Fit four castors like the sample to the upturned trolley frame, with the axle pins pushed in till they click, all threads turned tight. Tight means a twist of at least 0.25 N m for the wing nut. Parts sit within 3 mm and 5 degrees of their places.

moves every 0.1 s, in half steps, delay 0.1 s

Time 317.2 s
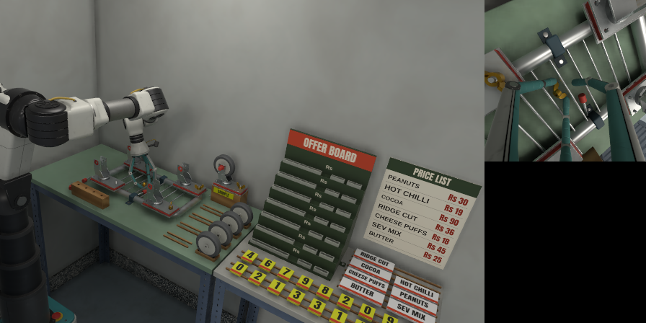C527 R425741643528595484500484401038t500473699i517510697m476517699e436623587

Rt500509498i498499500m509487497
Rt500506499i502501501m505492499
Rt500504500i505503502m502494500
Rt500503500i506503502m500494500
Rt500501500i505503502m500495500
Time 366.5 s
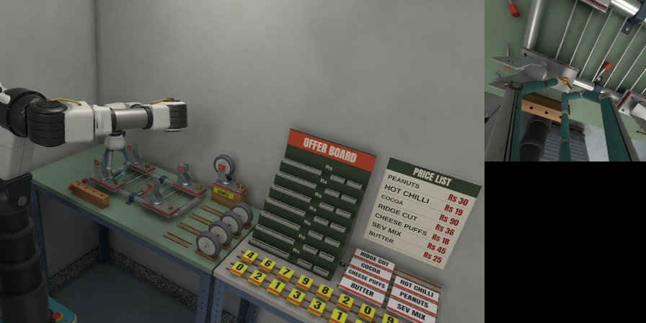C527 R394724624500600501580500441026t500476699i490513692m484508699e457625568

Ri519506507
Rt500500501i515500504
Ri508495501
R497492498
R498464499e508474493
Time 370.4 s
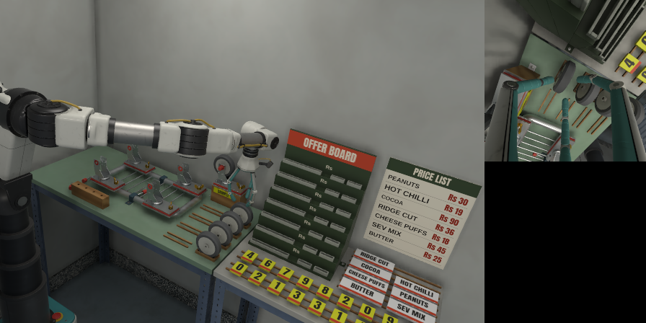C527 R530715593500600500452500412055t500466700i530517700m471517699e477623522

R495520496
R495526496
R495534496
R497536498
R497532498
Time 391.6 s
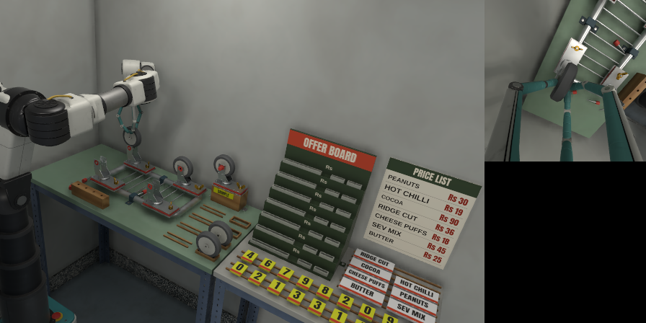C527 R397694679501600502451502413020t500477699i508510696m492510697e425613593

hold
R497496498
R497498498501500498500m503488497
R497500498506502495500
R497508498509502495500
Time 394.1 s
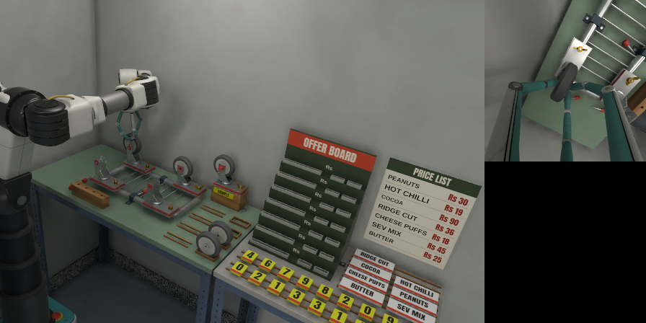C527 R397703679504600507451508413020t500477699i508510696m492511696e427616592

R498504499
R498512499
R498518499
R497518500t500515496i495491497m505490497
R497512500500502500500
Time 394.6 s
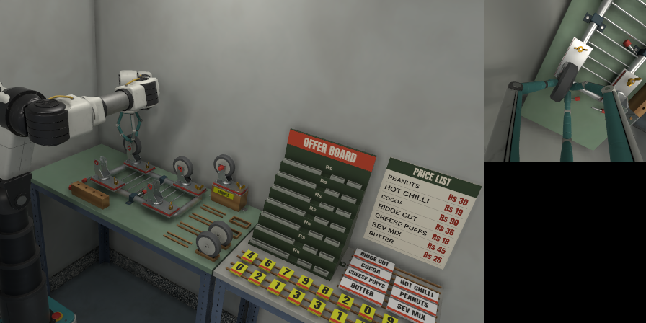C527 R397705679504600507451508413020t500477699i508510696m492511696e427618592

hold
hold
hold
hold
R497498498t500511497i497493498m503493498
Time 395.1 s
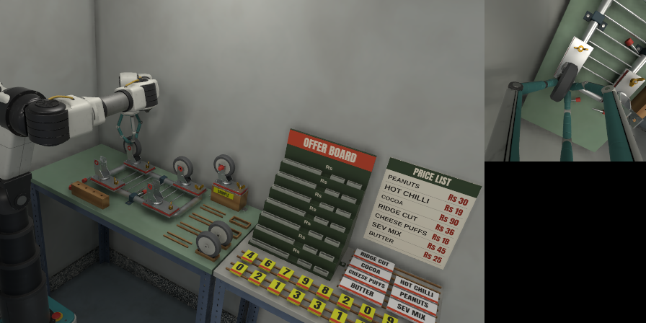C527 R397707679504600507451508413020t500477699i508510696m492510696e426619592

Rt500503499i499498499m501498499
Rt500499500i501500500m499500500
Rt500499500i501501500m499501500
Rt500499500i502501500m498501500
Rt500498500i502501500m497501500
Rt500494500i509503501m491503501
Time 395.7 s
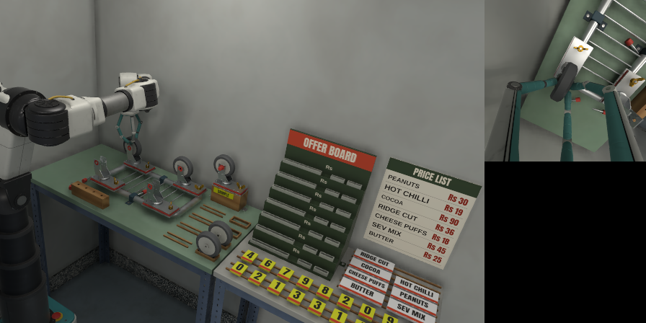C527 R397707679504600507451508413024t500474699i509512696m491512696e427619592

Rt500491500i515505502m485505502
Rt500494500i514504502m486504502
Rt500499500i509502502m490502502
Ri505501501
Ri503500501
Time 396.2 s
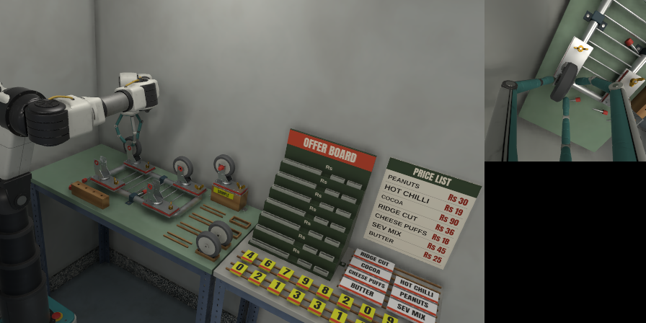C527 R397707679504600507451508413051t500466699i526517699m474517699e427619592

Rm499500500
hold
Rm499500500
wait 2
R500478497
R502446494t500499500
R526436470
R561452431499498502500
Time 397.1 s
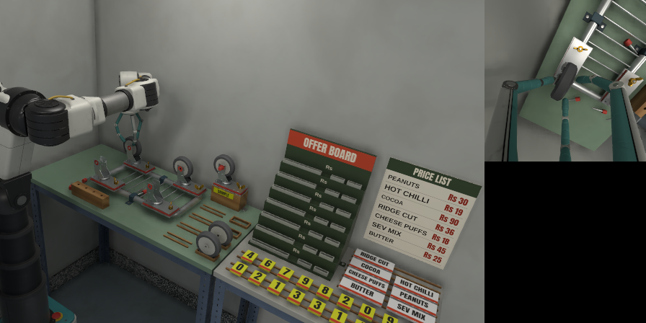C527 R397705679504600507451508413054t500466699i529517700m471517699e427617592

R594482396
R613500378
R615510372497500500500e620488391
R614512373496500502500
R611512374
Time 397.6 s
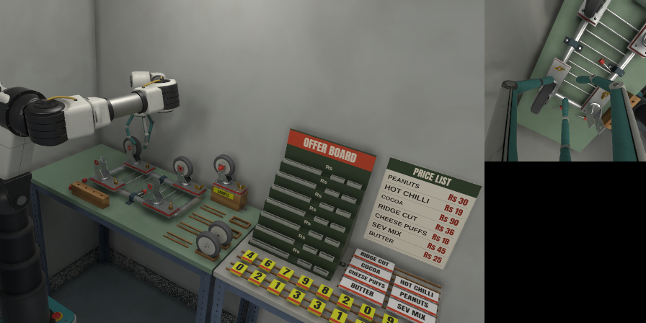C527 R416700659503600507451508413054t500466699i529517700m471517699e451612575

R612514372
R614514373497500500500
R614512373494500501500
R614512373
R614512373
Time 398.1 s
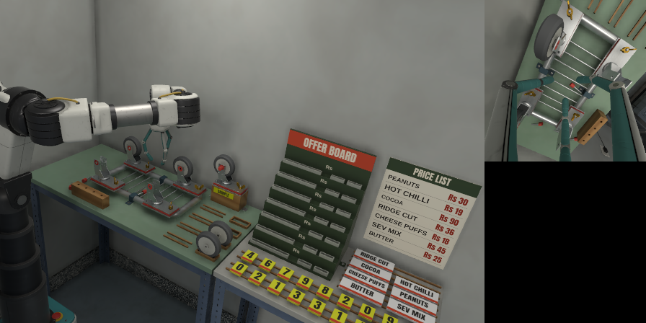C527 R440703632502600505451506413054t500466699i529517700m471517699e470612547

R614514373497500500500
R614512373
R614514373497498500500
R614512373496498502500e514506369
R612512372e506506372
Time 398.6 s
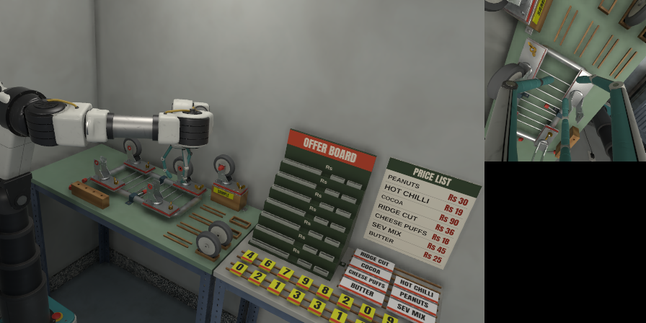C527 R465706605502600504451504413054t500466699i529517700m471517699e478614517

R614512373e498506379
R614512373497500500500
R614512373
R614512373497500500500
R613512375497500500500
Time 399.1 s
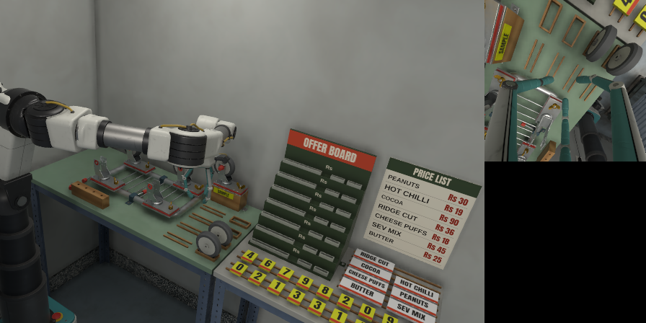C527 R490710578500600502452502412054t500466699i529517700m471517699e478616491

R596518393
R571526419
R541524451498500499500
hold
hold
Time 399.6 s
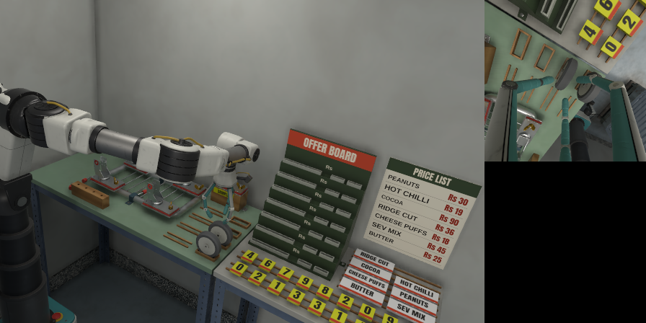C527 R510714557499600501452500412054t500466699i529517700m471517699e474619478

R498498499
hold
hold
R496506502
R496518502
R496534502
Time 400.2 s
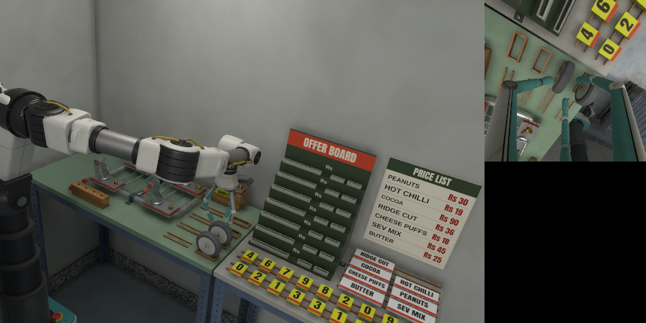C527 R510716556500600500452500412054t500466699i529517700m471517699e474619478

R497546500
R497544498
R497534498
R497518498
hold
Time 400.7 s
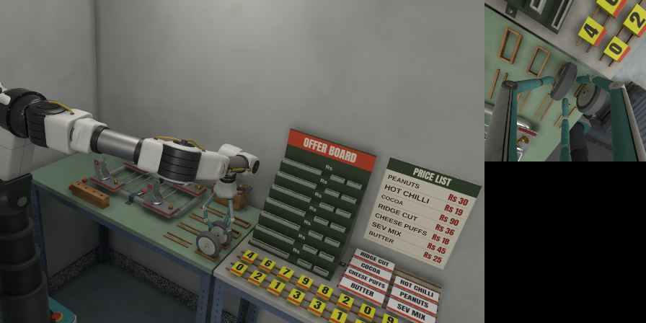C527 R511725557500600500452500412054t500466699i529517700m471517699e475620480

hold
Rt500503500i497499500m502499500
Rt500508500i493496500m507496500
Rt500512500i490494500m510494500
Rt500512500i490494500m510494500
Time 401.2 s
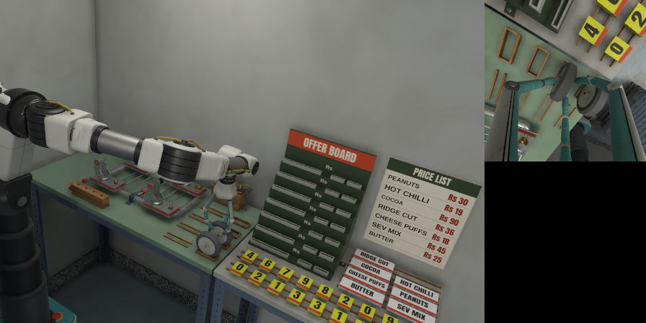C527 R510725557500600500452500412043t500472699i524514700m476514699e475621480

Rt500503499i496498499m504498499
Rt500506497i492494497m507495497
Rt500512496i487490495m513490495
Rt500514496i487490495m512490495
Rt500516496i490490496m510490496
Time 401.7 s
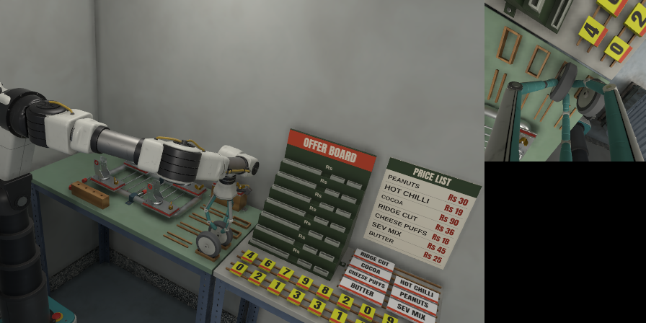C527 R511725557500600500452500412026t500476699i513511698m486511698e475621480

Ri494489497m506490497
Rt500515496m505489497
Ri495488497
hold
Ri496487497m504488498
hold
R497480500
R497452500t500515496i489492496m510492496
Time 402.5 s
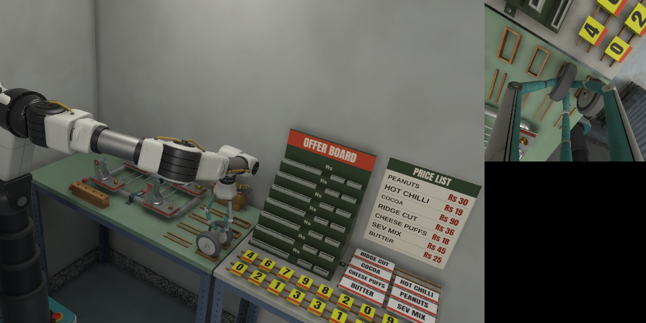C527 R510725557500600500452500412024t500476699i513509698m487510698e475621480

R483422509
R454400523
R421400543t500515496i494490497m507490497
R392416560
R376436571i496489497m505490497
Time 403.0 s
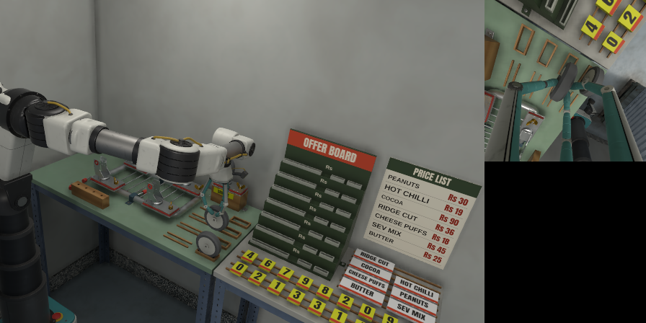C527 R503709561500600501452501412021t500476699i509510697m490510697e474619478

R367448576500500500500
R364452577
R364452577501498498500i496489497m505489497
R365452575
R365454575
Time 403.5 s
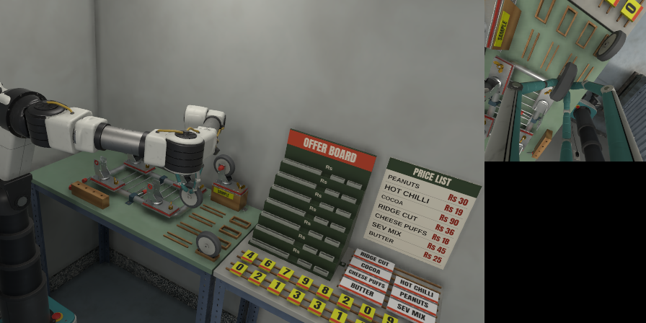C527 R475699578501600501452501412021t500476699i509510697m490510697e477617487

R365454575502500501500i496488497m504489497
R364454577
R372458573e497442602
R384468564
R411486550501500498500i497488497m503489497
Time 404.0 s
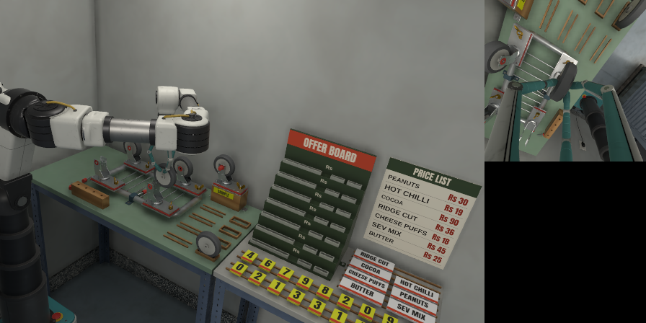C527 R448690594501600501453502412021t500476699i509509697m490509697e479613508

R440512532
R468526515
R486522505502500501500
Ri498489497m502488497
hold
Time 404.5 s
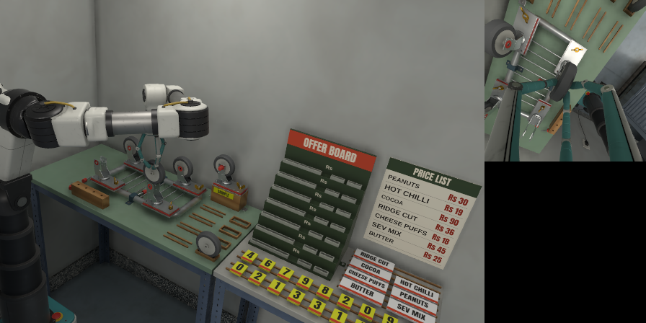C527 R438693600502600502453502412021t500476699i510509697m490509697e477608521

hold
R496500499503502500500i492492496m508493496
R496506499503504500500
R497514498
R497520498m505491497
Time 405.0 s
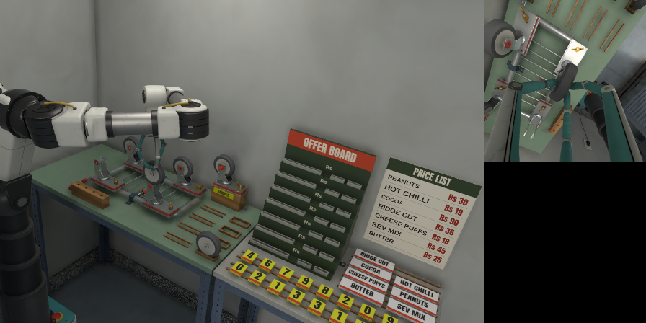C527 R438694600501600503452503413021t500476699i509510697m492510697e477608520

R497516498
Ri494491497m506492497
hold
Ri497492498
R500504497
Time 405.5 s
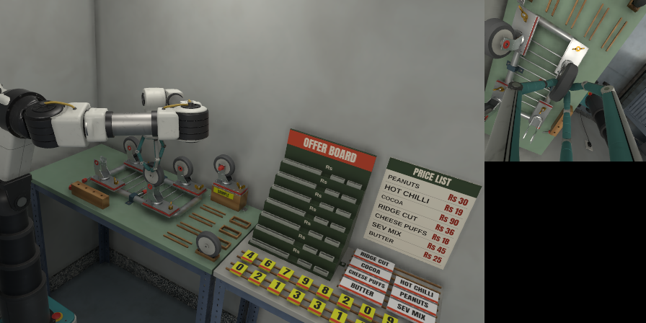C527 R437696600501600504451504413019t500476699i507510696m492509696e477609520

hold
R500498497
R498486496
R498480496
R497482498i496490498m504492498
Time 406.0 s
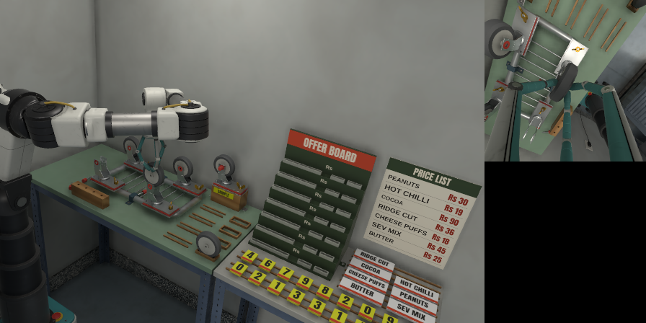C527 R438695600501600503451504413020t500476699i508510696m493510696e477609520

hold
hold
hold
R497498500501498498500
R499502502502496497500
R497512500
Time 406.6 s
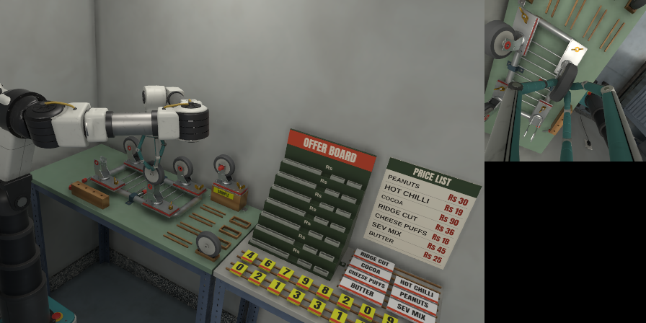C527 R438694599501600503451504413020t500476699i508510697m492510696e478609519

R498518499
R497516498501500498500
Ri496489497m504491497
hold
hold
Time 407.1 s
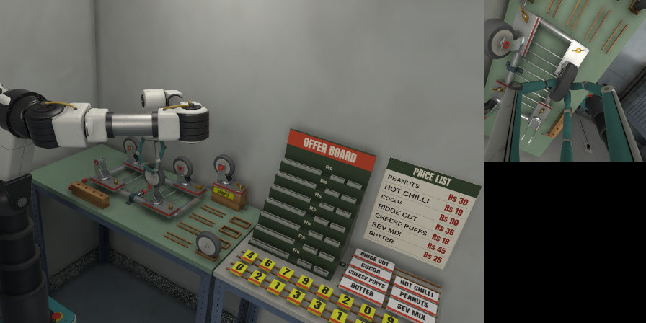C527 R438697600503600504453505412020t500476699i508510697m492510696e478610520

R497508500
R497522500e501504498
R497532498
R497532498
hold
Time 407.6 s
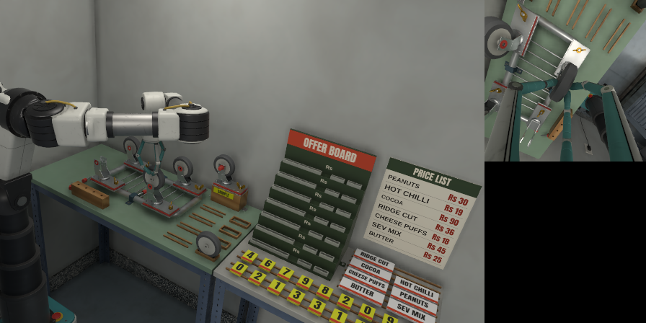C527 R438700600503600504453505412020t500476699i508510697m493510696e478610520

R496508499
hold
hold
Ri496489497m503490498
hold
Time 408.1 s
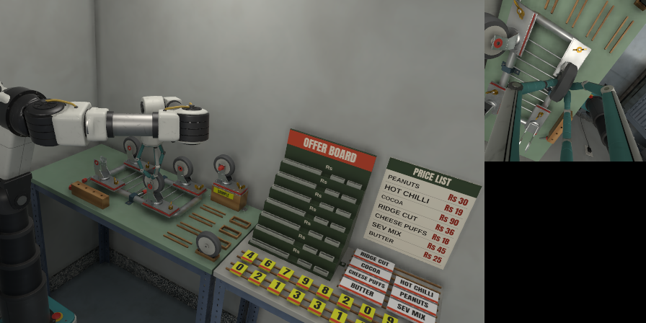C527 R438703600503600505453505412020t500476699i508510697m493510696e478611521

R498500499
R498508499
R498516499
R496520499
R496516499
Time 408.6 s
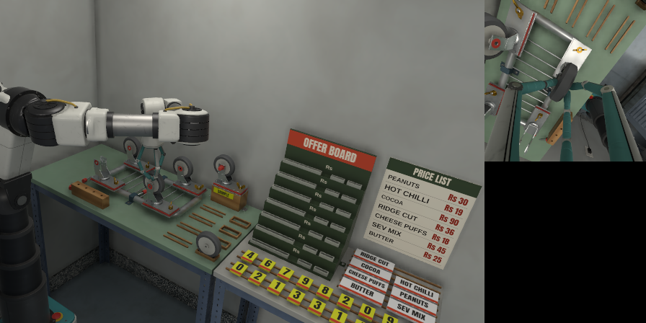C527 R438705599503600505453505412020t500476699i508510697m492510697e478612521

hold
hold
hold
hold
hold
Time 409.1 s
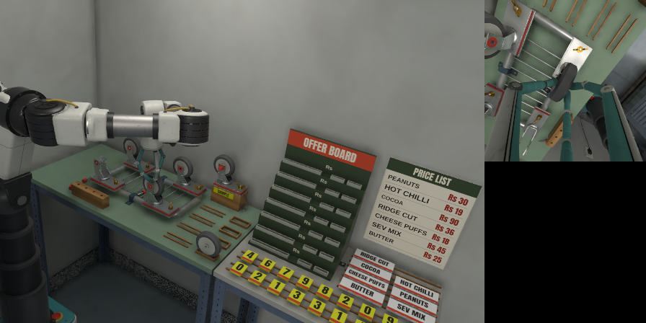C527 R438707599503600505453505412020t500476699i508510697m492510697e478613521

hold
Ri496488497
hold
hold
hold
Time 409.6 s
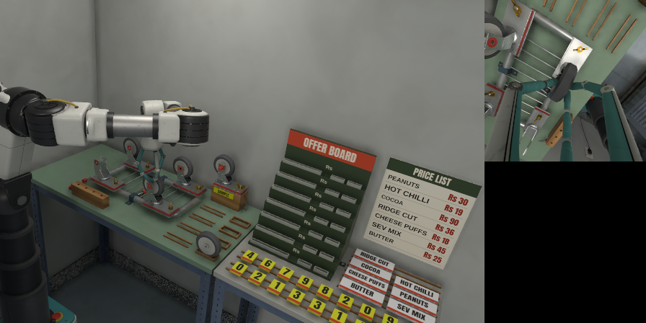C527 R438707599503600505453505412020t500476699i508509697m493510696e478613521

R497498500t500514496i495491497m503492498
Rt500506499i498495499m501496499
Rt500499500i501500500m499500500
Rt500499500i501500500m499500500
Rt500499500i502500500m498501500
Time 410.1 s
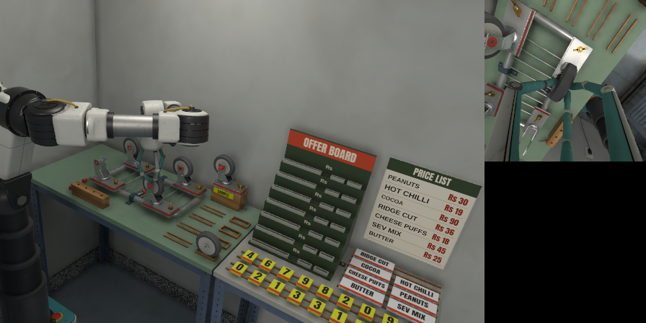C527 R438707600503600505453505412022t500474700i509511697m492510697e478613521

Rt500498500i502501500m498501500
Rt500496500i504501500m496501500
Rt500491500i517506502m485505502
Rt500493500i517506502m484505502
R497498498t500498500i512504502m487504502
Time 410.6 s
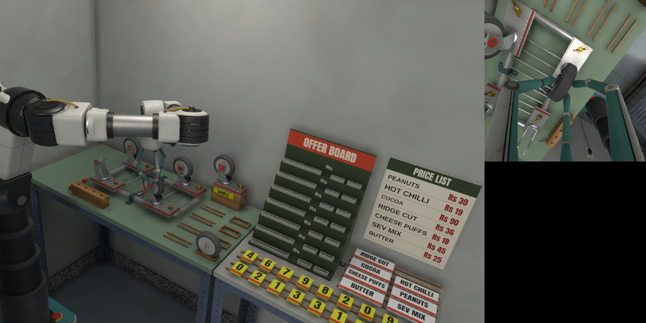C527 R438707600503600505453505412043t500466700i521515698m481514698e478613521

hold
hold
Rm499500500
Ri501499500m499500500
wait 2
R497468500
R502438494i501501500m499500500
R528426471
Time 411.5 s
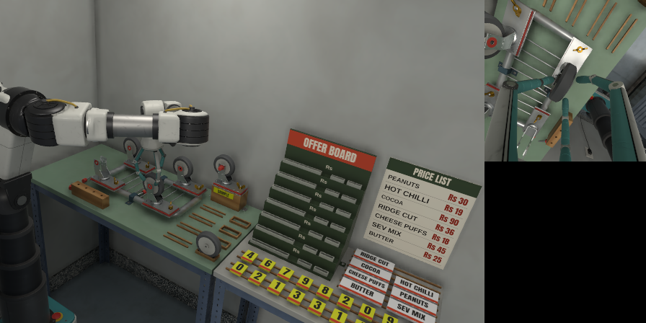C527 R438707599503600504453505412054t500466700i529516700m472517699e478613521

R558438439
R588474409499500502500
R604506396
R610530391496502502500
R612538389
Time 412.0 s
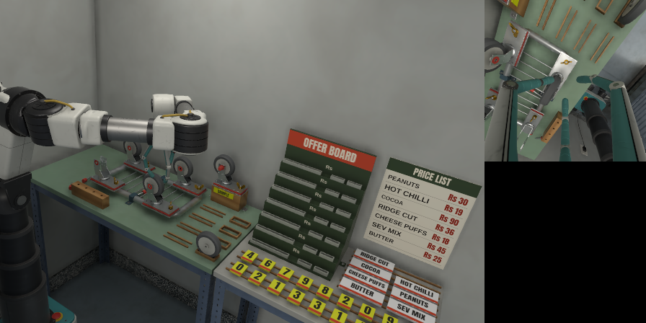C527 R451697587502600505453505412055t500466700i530517700m471517699e478612501

R610538388496500502500
R610538388
R609538390497500500500
R610540391496500499500
R610538391e464518419
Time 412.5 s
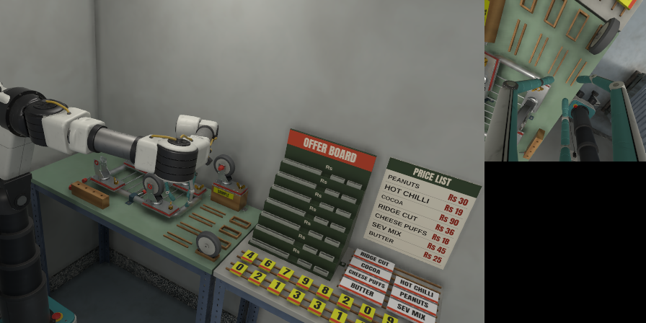C527 R475706563500600503452503412055t500466700i530517700m471517699e473618474

R608538391497500500500e466518430
R597534401497500500500e471516447
R581526419e478510463
R549516450e488506480
R521506476e495504491
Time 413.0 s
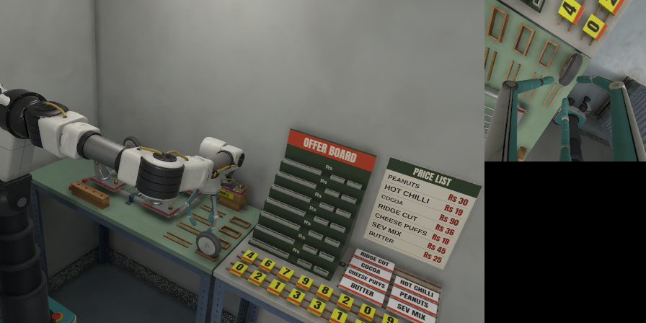C527 R497714542499600501452500412055t500466700i530517700m471517699e467621460

hold
hold
hold
hold
hold
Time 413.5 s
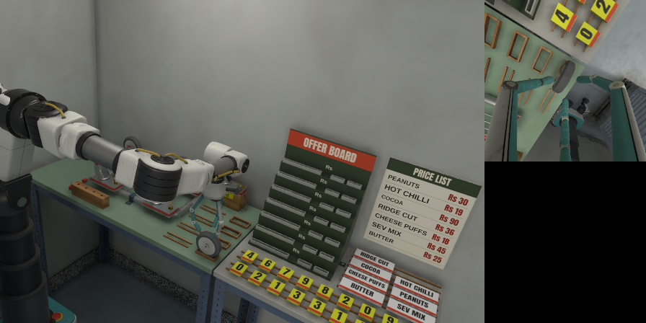C527 R501715538500600500452500412055t500466700i530517700m471517699e466621458

R497496500
hold
R497496500
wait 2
R497504500
R496512499
R497522498
R497526498
R498534499
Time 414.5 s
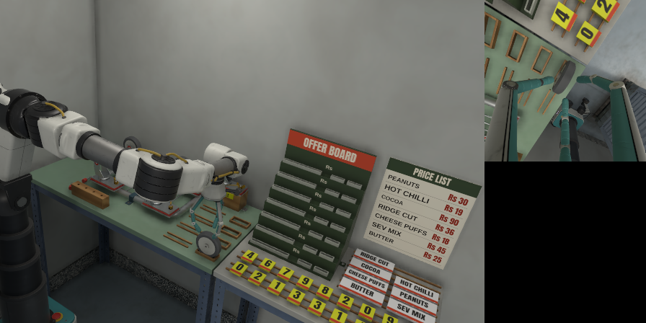C527 R501717539500600500452500412055t500466700i530517700m471517699e466621459

R496538499
R497534500
R497524500
hold
hold
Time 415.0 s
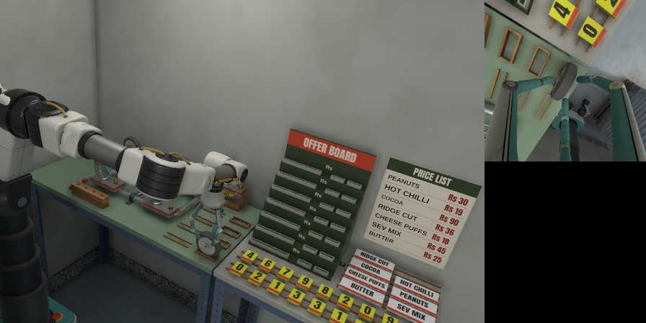C527 R501724539500600500452500412055t500466700i530517700m471517699e467621461

R496498499
Rt500503500i497498500m502499500
Rt500509500i492496500m507496500
Rt500512500i489494500m510494500
Rt500512500i489494500m510494500
